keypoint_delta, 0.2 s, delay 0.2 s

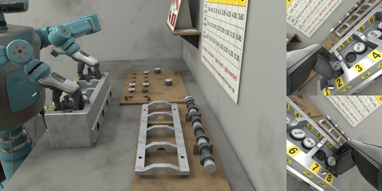R -238 329 690, 1 100 -1, 100 -2 -2, 22, tips 15 21 125, 16 72 125, 7 45 63. L -232 330 979, 1 100 -1, -100 1 2, 22, tips 15 -22 124, 16 -72 125, 7 -45 63. Base. Camera 430, -2 38 93, 100 4 0

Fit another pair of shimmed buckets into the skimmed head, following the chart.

R512434501495500501506500501t500496500i500503500m500499505 L511432501496500503506500501t500503500i500497500m500501505
